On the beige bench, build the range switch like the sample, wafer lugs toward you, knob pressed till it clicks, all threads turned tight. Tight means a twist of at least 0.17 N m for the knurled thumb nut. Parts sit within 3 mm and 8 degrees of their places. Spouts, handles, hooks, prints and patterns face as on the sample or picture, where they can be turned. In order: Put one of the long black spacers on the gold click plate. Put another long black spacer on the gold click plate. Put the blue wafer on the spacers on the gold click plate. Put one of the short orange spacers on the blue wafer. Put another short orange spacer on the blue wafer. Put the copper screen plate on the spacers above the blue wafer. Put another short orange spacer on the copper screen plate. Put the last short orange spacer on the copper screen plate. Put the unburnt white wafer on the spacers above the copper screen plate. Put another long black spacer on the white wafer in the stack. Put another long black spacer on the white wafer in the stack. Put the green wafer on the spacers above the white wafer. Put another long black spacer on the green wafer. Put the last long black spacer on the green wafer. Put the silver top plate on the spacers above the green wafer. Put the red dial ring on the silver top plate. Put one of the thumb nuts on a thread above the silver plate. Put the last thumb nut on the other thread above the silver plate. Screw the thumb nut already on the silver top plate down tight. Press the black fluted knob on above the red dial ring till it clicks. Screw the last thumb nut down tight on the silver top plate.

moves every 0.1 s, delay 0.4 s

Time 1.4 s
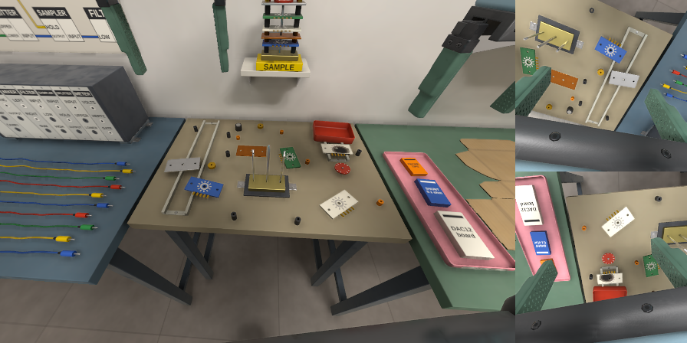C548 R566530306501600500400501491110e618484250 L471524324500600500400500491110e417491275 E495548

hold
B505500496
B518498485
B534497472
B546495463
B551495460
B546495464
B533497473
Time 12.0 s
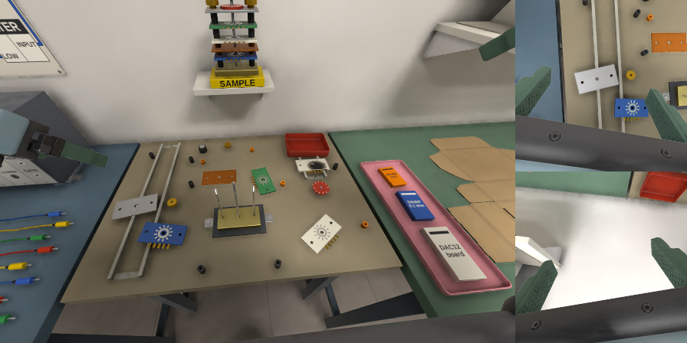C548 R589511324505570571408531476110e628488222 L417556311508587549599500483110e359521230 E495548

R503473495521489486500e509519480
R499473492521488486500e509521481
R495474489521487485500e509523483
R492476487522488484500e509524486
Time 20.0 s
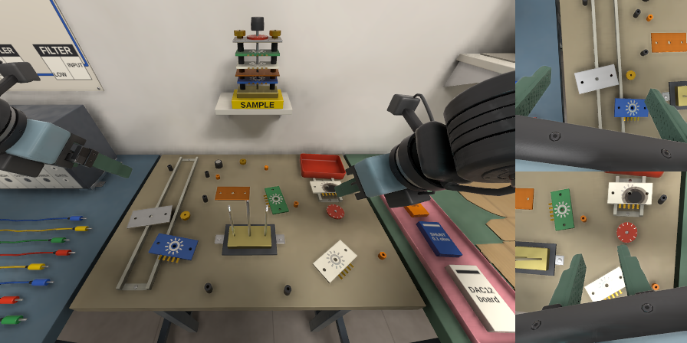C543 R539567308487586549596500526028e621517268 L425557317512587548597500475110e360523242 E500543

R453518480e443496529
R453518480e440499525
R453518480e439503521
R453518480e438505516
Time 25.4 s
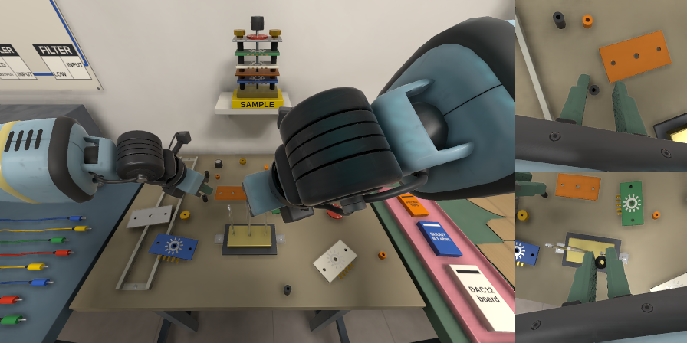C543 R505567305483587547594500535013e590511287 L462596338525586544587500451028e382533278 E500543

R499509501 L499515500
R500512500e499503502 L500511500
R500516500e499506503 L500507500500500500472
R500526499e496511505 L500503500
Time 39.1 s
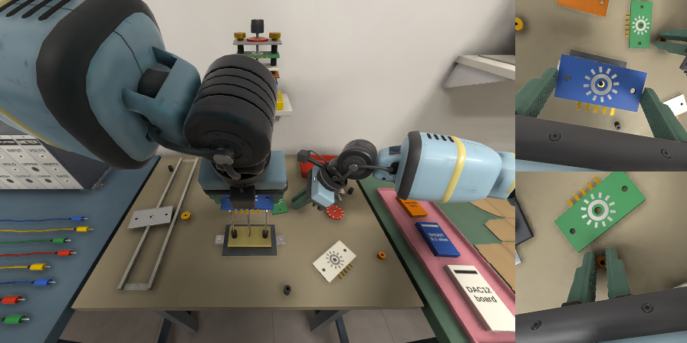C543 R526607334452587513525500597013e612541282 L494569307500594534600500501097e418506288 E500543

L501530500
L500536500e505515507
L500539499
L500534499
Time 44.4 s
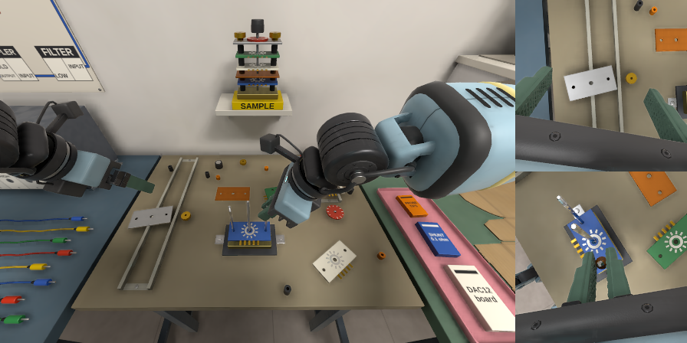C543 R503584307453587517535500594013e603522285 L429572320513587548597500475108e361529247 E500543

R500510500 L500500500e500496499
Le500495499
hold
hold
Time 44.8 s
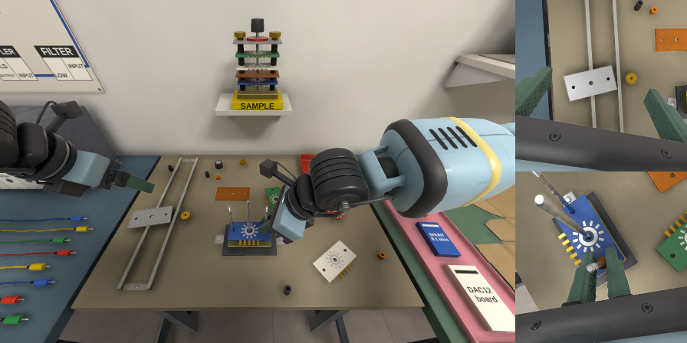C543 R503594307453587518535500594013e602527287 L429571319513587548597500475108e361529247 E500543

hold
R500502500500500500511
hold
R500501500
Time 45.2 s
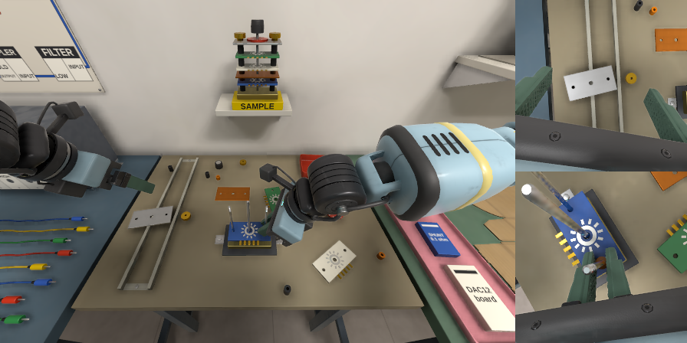C543 R503596307453587518535500594013e601527287 L429572320513587548597500475108e361528247 E500543

hold
R501499500 L501501501500500500460
R505497498 L504502503500500500460
R512493497 L508505507500500500460
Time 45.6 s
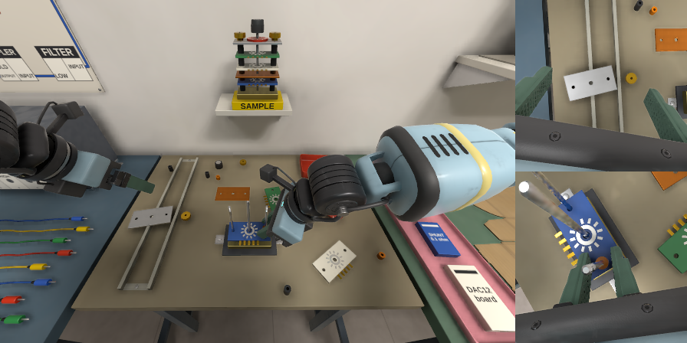C543 R503596307453586518535500594024e601528287 L429572320513587548597500475108e361528247 E500543

R524486497500503500500 L515511514500500500460
R535480498500508500500 L522515521500500500460
R544477505500517500500 L528519526500500500471
R548478512500524500500 L531522529
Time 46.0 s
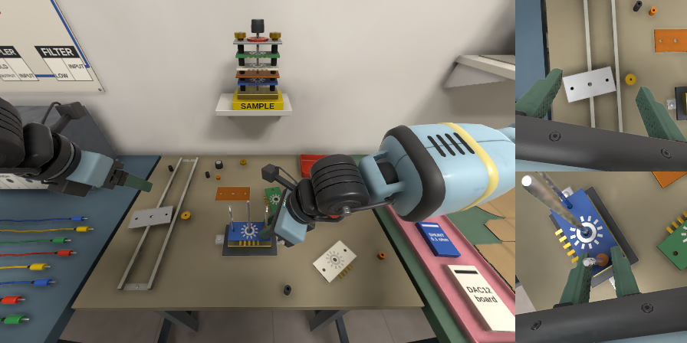C543 R504595307453587518535500594024e602527287 L430572321513587548597500475079e361528248 E500543

R550479517500529500500e529491469 L532523530
R551479519500531500500e525491470 L533523530e531501536
R551479519500531500500e522494472 L532522530e533502534
R551480520500531499500e518496476 L532521531
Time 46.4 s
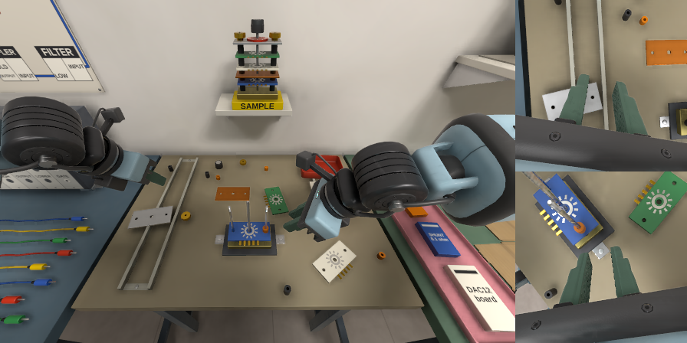C543 R520587307457586526551500586024e615525278 L440579330513587548597500475028e367527259 E500543

R548481518500529499500e514498480 L531522532
R543483515500525499500e511498483 L527521532
R532489510500516500500e508498486 L521517532
R520496504500507500500e506502490 L515514530
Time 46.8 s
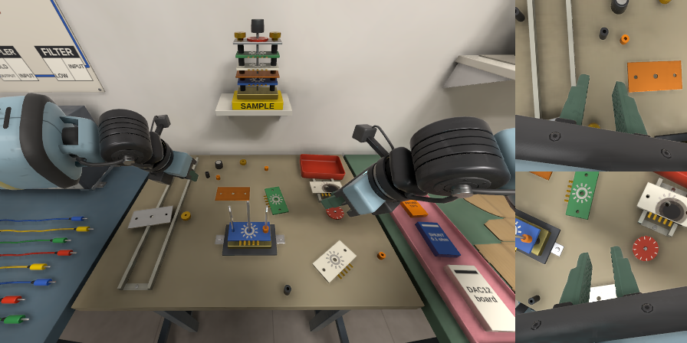C543 R545577316474586543587501550024e628521262 L455590345512587548597500475028e384529279 E500543

R509499501 L509509523
L505505514
L501502507
hold
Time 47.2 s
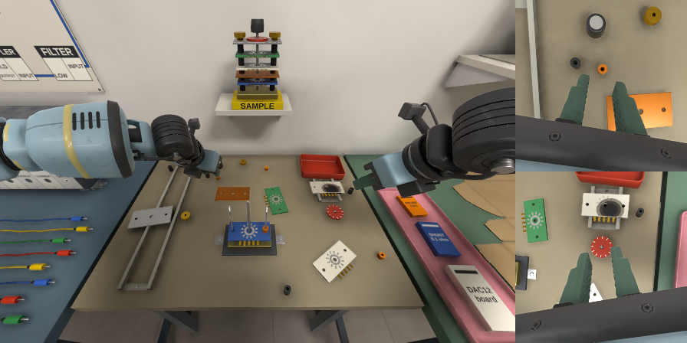C543 R558572320486587548596501527024e632521256 L464597357512587548597500475028e395532287 E500543

L500500500
hold
hold
L499503500
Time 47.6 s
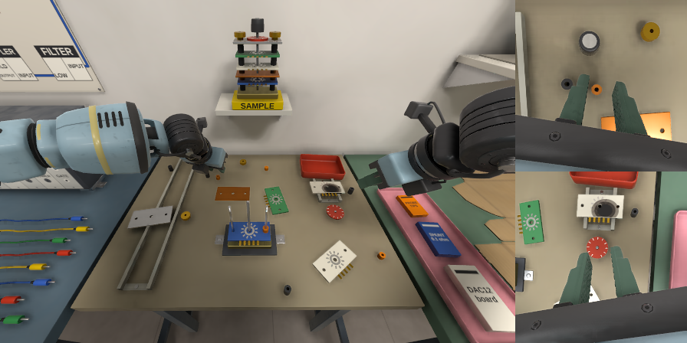C543 R559572321486586548596501527024e633522255 L466599363512587548597500475028e401534290 E500543

L499508500
L499513501
L500516501
L500514500
L500509500
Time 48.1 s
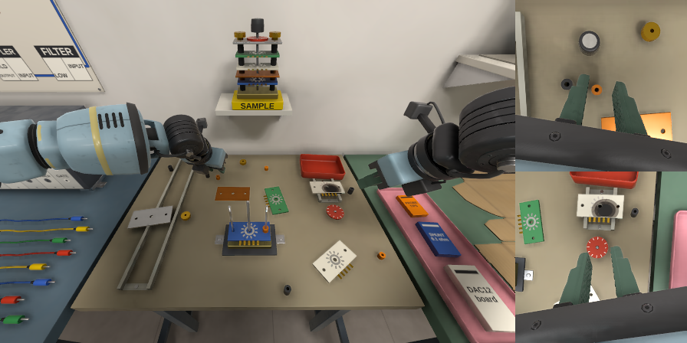C543 R559572321486586548596501527024e633522255 L466600363512587548597500475028e401535290 E500543

L499504500
hold
L500500500
L500500500500500500471
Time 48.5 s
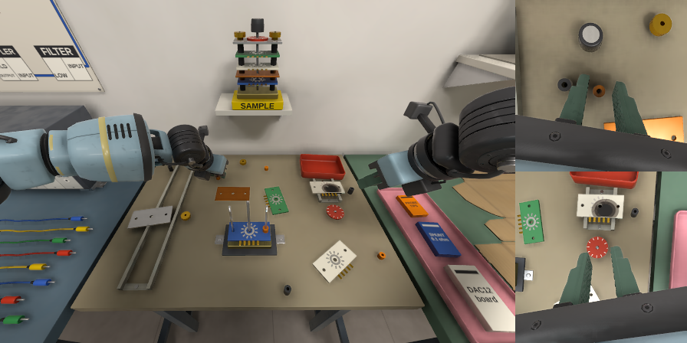C543 R559572320486586548596501527024e633522255 L466606363512587548597500475028e401538290 E500543

hold
L500500500
hold
hold
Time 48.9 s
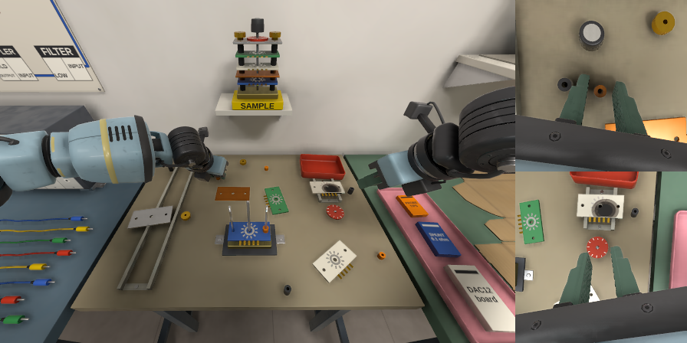C543 R559572321486586548596501527024e633522255 L466607363512587548597500475023e401539290 E500543

hold
L500494500
L500488499
L502478492
L506472482500501500500e493482495
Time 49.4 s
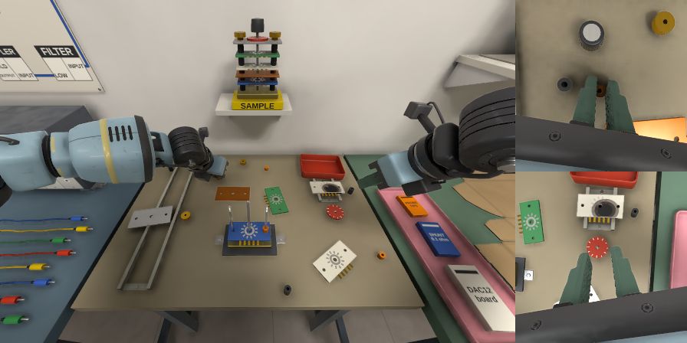C543 R559572321486586548596501527024e633522255 L466607363512587548597500475012e401539290 E500543

L510470471e491478493
L512472462500501500500e489480491
L513473459500502500500e492480492
L513475457499502500500
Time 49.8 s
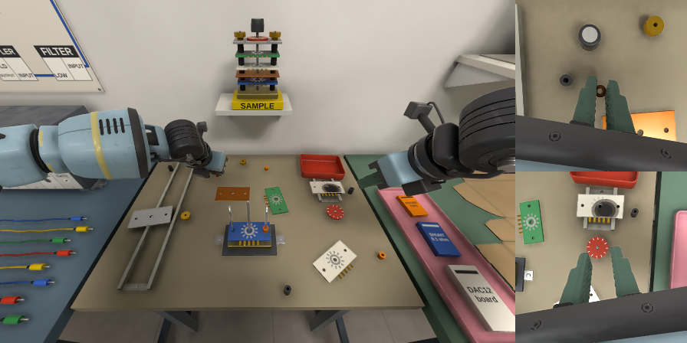C543 R559572320486586548596501527024e633522255 L467598359513587549597500474012e399534289 E500543

L513473457499502500500
L514474457499502500500
L514473458500502500500
L513474458500502500500e504480495
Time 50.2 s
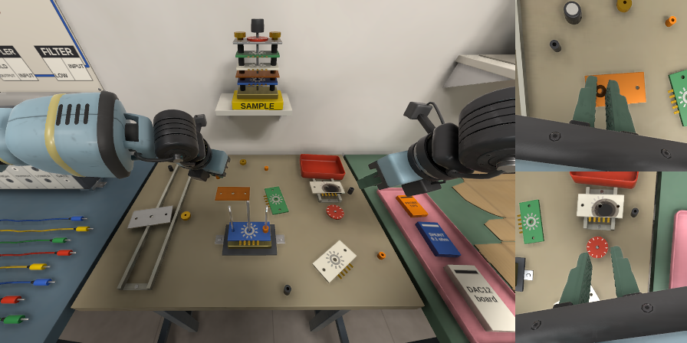C543 R559572321486586548596501527024e633522255 L472587342514586549596500472012e395526286 E500543

L513474458499502500500e506478495
L513475458499502500500e507478495
L513482462e509483498
L511491468500501500500e509487500
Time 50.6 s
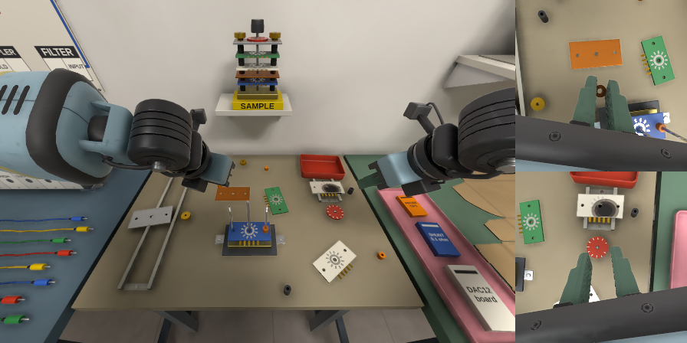C543 R559572321486586548596501527024e633522255 L477577326515586548595500470012e395520284 E500543

L506502481
L503508492500501500500
L501508499
hold
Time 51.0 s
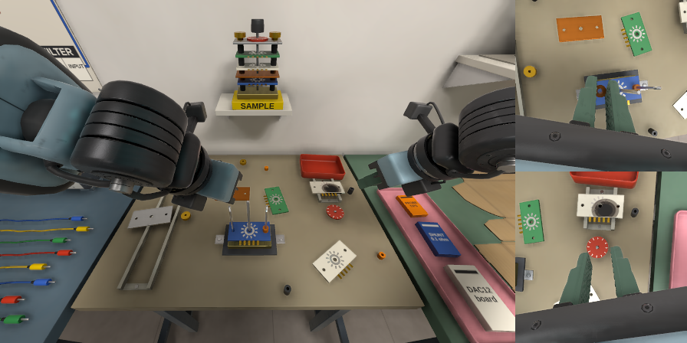C543 R559572321486586548596501527024e633522255 L483568308516586548595500468012e398511282 E500543

hold
L500500500
hold
L501501503
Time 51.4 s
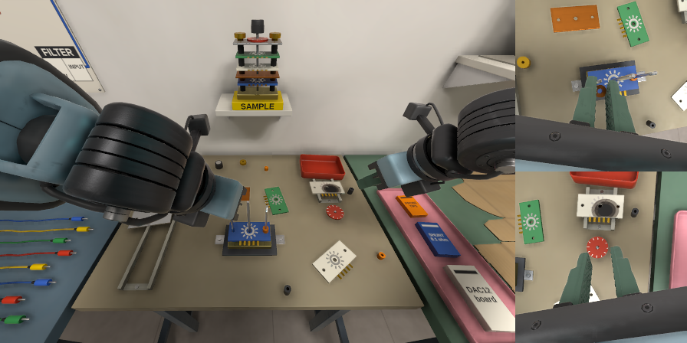C543 R559572321486587548596501527024e633522255 L484570306517586547594500467012e399511283 E500543

L502502506
L502502507
L502502506
L502503504
L501506501
L500510500
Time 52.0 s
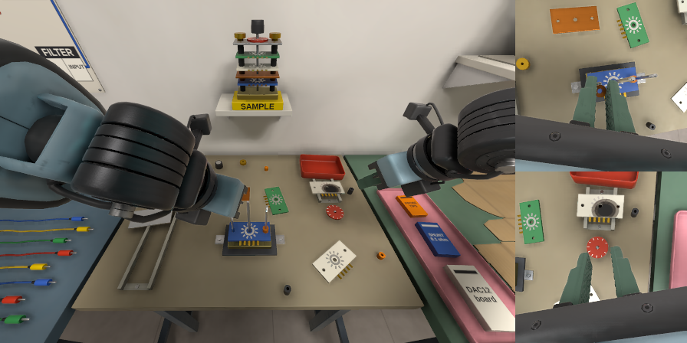C543 R559572321486586548596501527024e633522255 L485571307517586547594500467012e400512284 E500543

L500513500
L500520500
L500528500e503513506
L500535500e504515507
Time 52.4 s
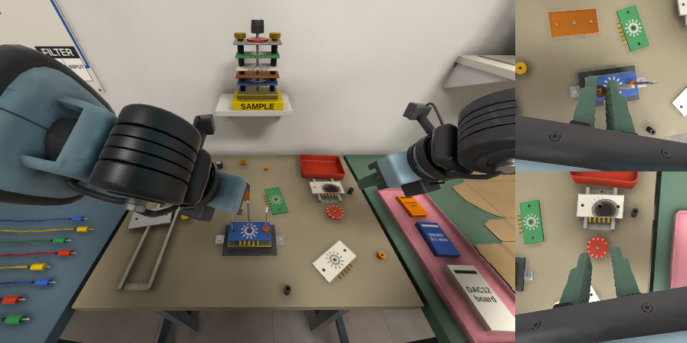C543 R559572321486586548596501527024e633522255 L485573309517586547594500467012e400514285 E500543

L500536499
L500530499
L500523500
L500515500
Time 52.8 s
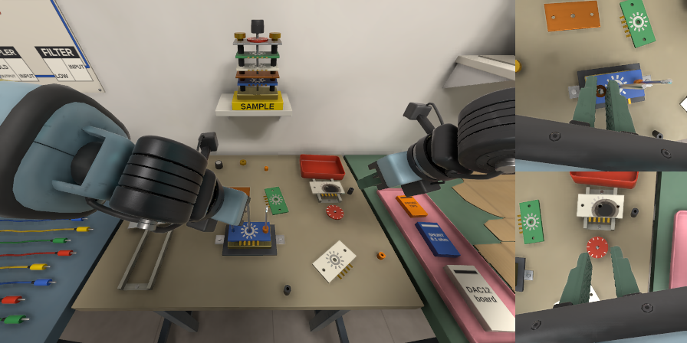C543 R559572321486586548596501527024e633522255 L485581309517586547594500467012e401517286 E500543

L500510500
L500505500
hold
hold
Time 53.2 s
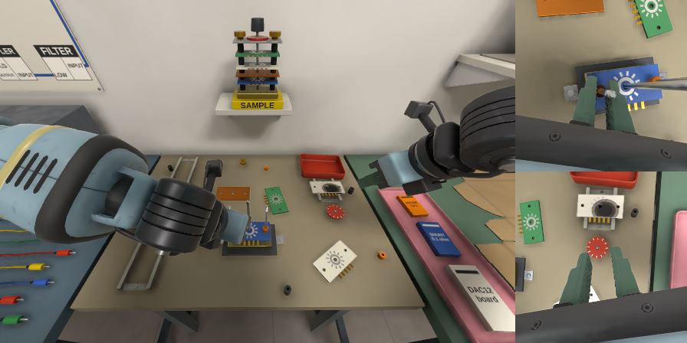C543 R559571320486586548596501527024e633521255 L485594308517586547594500467012e403526289 E500543

hold
hold
hold
hold
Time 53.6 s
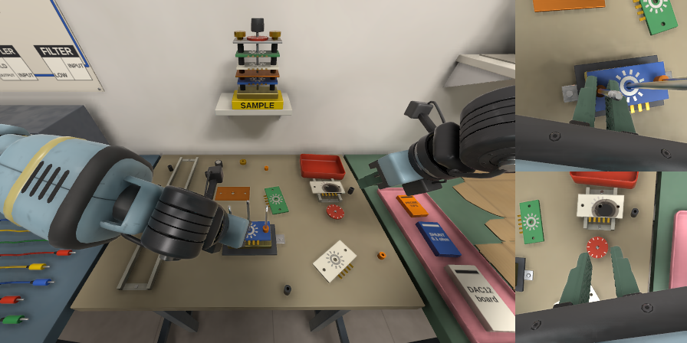C543 R559571320486586548596501527024e633522255 L485596308517586548594500467012e403526290 E500543

hold
hold
hold
hold
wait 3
